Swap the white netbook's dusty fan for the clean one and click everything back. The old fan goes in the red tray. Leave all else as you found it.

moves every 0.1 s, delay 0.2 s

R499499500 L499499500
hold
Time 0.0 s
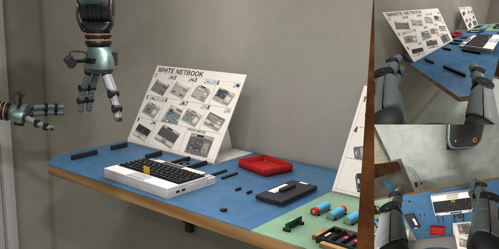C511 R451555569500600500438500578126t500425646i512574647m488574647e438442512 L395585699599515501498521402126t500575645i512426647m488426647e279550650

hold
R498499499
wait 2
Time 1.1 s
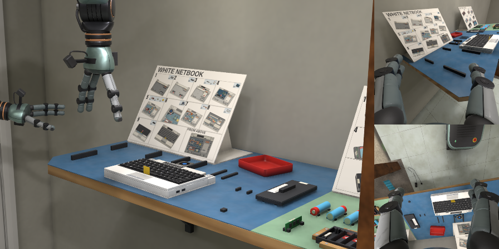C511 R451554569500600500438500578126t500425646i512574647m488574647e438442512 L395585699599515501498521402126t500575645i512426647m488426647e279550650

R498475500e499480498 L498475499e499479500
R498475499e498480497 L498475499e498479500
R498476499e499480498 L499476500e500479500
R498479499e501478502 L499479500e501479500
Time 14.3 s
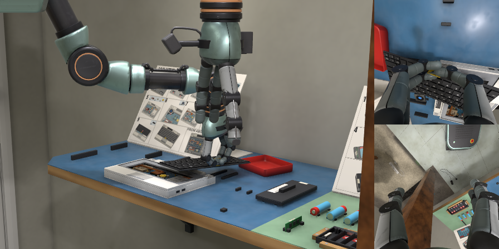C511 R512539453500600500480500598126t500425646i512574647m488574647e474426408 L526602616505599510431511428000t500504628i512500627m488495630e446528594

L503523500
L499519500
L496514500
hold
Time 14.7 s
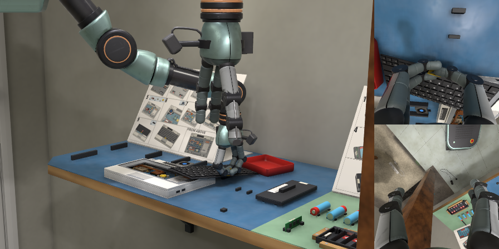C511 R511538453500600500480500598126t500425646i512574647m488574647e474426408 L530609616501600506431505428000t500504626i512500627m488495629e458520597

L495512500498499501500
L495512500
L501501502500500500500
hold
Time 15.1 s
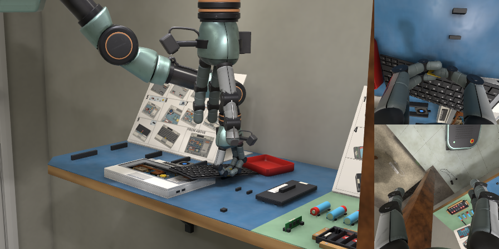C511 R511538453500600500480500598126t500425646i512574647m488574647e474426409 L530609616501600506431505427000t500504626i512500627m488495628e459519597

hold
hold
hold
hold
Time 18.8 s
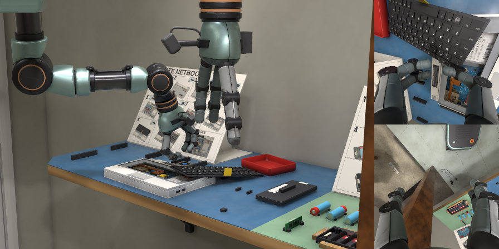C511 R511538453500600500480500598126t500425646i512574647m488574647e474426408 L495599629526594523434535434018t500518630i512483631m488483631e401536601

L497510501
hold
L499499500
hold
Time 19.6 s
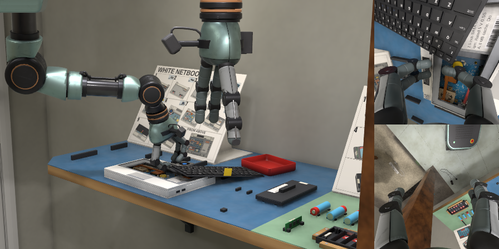C511 R512538453500600500480500598126t500425646i512574647m488574647e474426408 L492605631525594524433534434018t500518630i512483631m488483631e401536601

hold
L500506500
L501513501500500501500
L504511504499500502500
L506504507498500502500
L504501506501500498500
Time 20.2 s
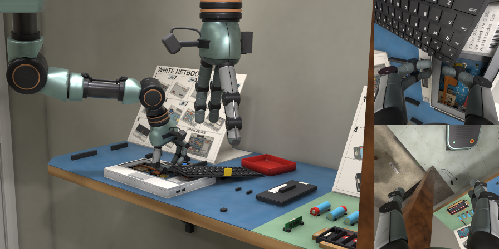C511 R511538453500600500480500598126t500425646i512574647m488574647e474426408 L492609631523594524433533434018t500518630i512483631m488483631e404536601

L501500503506500493500
L499499501508500491500t500497500
L498499501508500491500
L498499501508500491500t500496499
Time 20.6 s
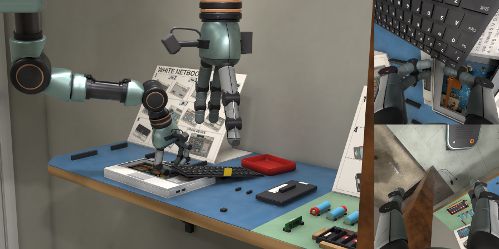C511 R511538453500600500480500598126t500425646i512574647m488574647e474426408 L494608632528592527434539435020t500520630i512483631m488483631e401536599

L498499500508500492500
L497499500508500492500t500496498
L497498500507500492500
L497499500505500495500
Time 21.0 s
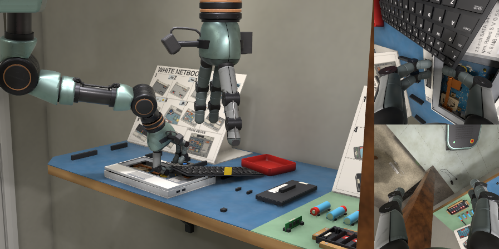C511 R511539453500600500480500598126t500425646i512574647m488574647e474426408 L493607632537585537439552440017t500517630i512483631m488483631e396536594

hold
L499501501497500503500t500501500
L499503501492500508500
L499503501489500511500
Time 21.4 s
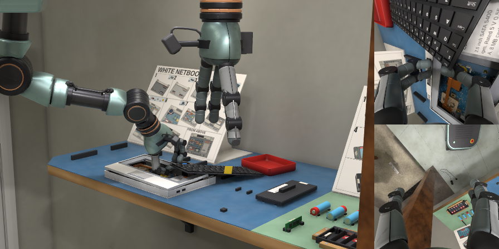C511 R511539453500600500480500598126t500425646i512574647m488574647e474426408 L493606631541582541442558443015t500515629i512483631m488483631e395536593

L498503500488500512500t500502500
L496501498491500509500
L495497496494500506500
L497488498494500507500
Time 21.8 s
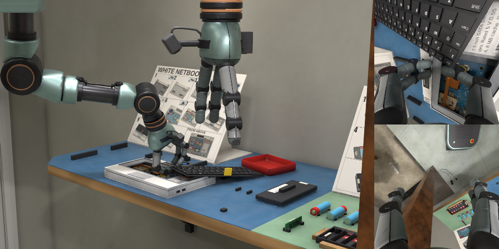C511 R512539453500600500480500598126t500425646i512574647m488574647e474426408 L492608631527592527434538435017t500517629i512483631m488483631e401536599

L499482500492500508500
L500487501494500505500
L500495501498500502500
hold
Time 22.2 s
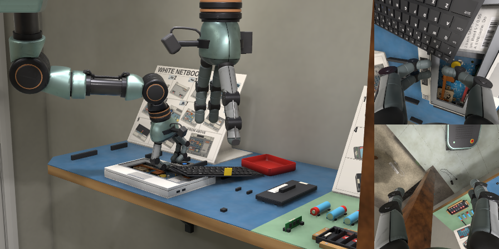C511 R511538453500600500480500598126t500425646i512574647m488574647e474426408 L491603630518597518431525432018t500518629i512483631m488483631e404535604

L499499500
L497498499t500504501i500496500m500496500
L489495493498500500500t500513501i500488500m500488500
L480491486496500501500t500517504i500480507m500480507
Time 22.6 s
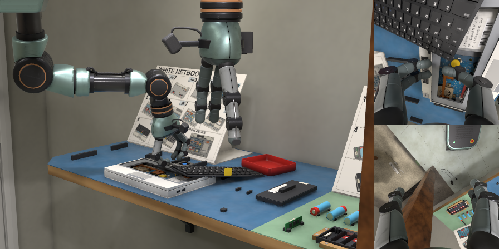C511 R512538453500600500480500598126t500425646i512574647m488574647e474426408 L491603630517597517431524432018t500518629i512483631m488483631e404535604

L474490481495501502500t500518509i500484508m500484508
L471491480494501504500t500511508i500488507m500488507
L474495481493500507500i500494504
L478500484493500510500
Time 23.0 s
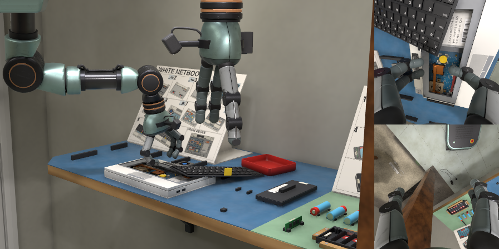C511 R511538453500600500480500598126t500425646i512574647m488574647e474426408 L483600623515598511430518431054t500536636i512465637m488465638e395534603

L482503486493500510500
L484505487493500509500
L489508492495500507500
L493509496497500504500t500501500
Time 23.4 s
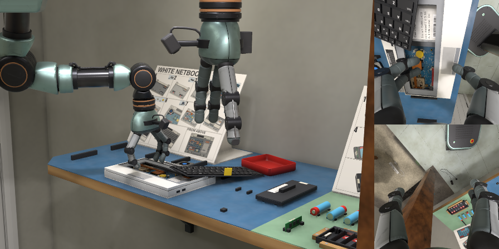C511 R511538453500600500480500598126t500425646i512574647m488574647e474426408 L474600616502600501429502430061t500539639i512461640m488462640e394534602

L496505498
L498501500
hold
hold
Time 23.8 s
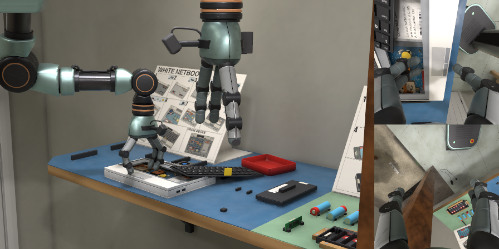C511 R511538453500600500480500598126t500425646i512574647m488574647e474426408 L471603614497600497429495430062t500540639i512461640m488462640e395535602

hold
hold
L499500500
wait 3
L499506501
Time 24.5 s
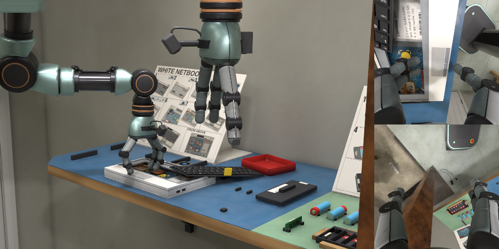C511 R511538453500600500480500598126t500425646i512574647m488574647e474426408 L471603614497600497429496430062t500540639i512461640m488462640e395535602

L500512501
L500513501
L499511500
L498506500
hold
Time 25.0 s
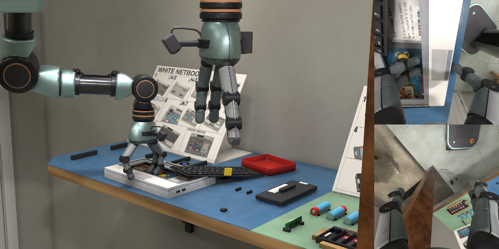C511 R511538453500600500480500598126t500425646i512574647m488574647e474426408 L471608614497600497429496430062t500540639i512461640m488462640e396535601

hold
Lt500498497i500504494m500504494
Lt500490492i500511491m500510491
Lt500492496i500501500m500501500
Lt500496500i500501503m500501503
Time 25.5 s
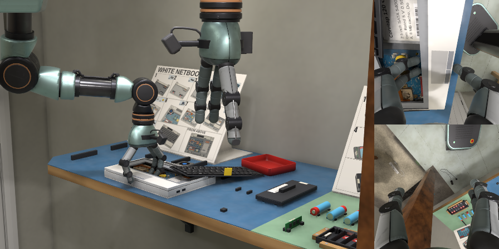C511 R511538453500600500480500598126t500425646i512574647m488574647e474426408 L471609614497600497429496430055t500537636i512465636m488466635e396535600

Lt500493501i500504503m500504503
Lt500492499i500508499m500508499
L500497501m500508498
L499486502t500492497i500507497m500508497
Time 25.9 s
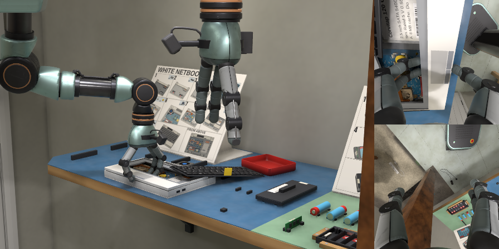C511 R511538453500600500480500598126t500425646i512574647m488574647e474426408 L471609614497600497429496430053t500535637i512465638m488465638e396535600

L498476504501500499500
L494477512504500497500
L489483522506500494500
L482489535509500490500
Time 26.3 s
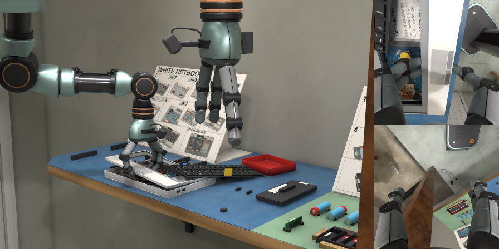C511 R512539453500600500480500598126t500425646i512574647m488574647e474426408 L471602615499600498428498430052t500535636i512466637m488465637e393534603

L478493545512499487500
L478495549513499487500t500496497i500502499m500503498
L479496549511500488500i500501499
L484497539507501491500t500504496i500497495m500497496
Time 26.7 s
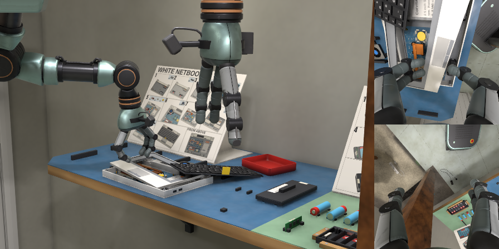C511 R511538453500600500480500598126t500425646i512574647m488574647e474426408 L464598631513598514430519431039t500528634i512472635m488472635e377523619

L493499519t500503498i500497496
Li500498497m500500498
Li500501499m500501499
hold
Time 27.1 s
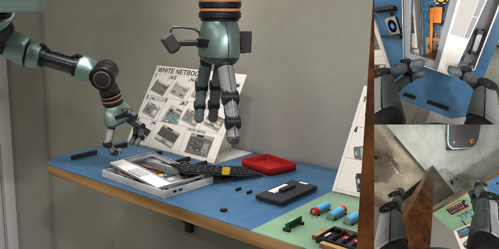C511 R511538454500600500480500598126t500425646i512574647m488574647e474426408 L459597645523595521432531434042t500529630i512470631m488471631e371514630

hold
Li500501500
L503498499499498499500t500494500i500506500m500506500
L516494494498492496500t500490500i500509500m500509500
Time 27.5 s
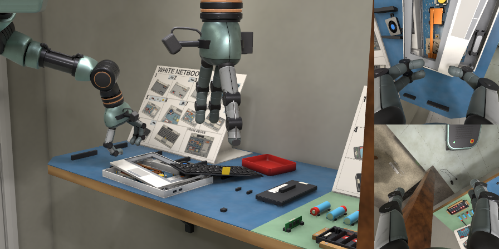C511 R511538453500600500480500598126t500425646i512574647m488574647e474426408 L459597644523595522432532434041t500530630i512471631m488472631e371514629

L528491487496486494500t500497499i500502499m500502499
L538488483495482492500t500499500i500504500m500503500
L542486481495480490500t500500499i500505500m500505500
L544485480494478490500t500498500i500505500m500504500
